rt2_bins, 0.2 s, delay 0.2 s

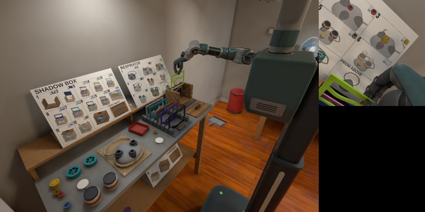R 629 -238 1092, 7 -3 -100, 100 -5 8, 0, tips 15 41 124, 24 54 126, 6 54 125, -10 43 56, -22 42 51. Base. Camera 24 702 1447, 56 -66 -50, -77 -63 -4

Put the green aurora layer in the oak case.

0 128 128 125 128 128 128 255 128 128 128 128 128 128 128 128 128 128 128 128 128 128 128 128 128 128
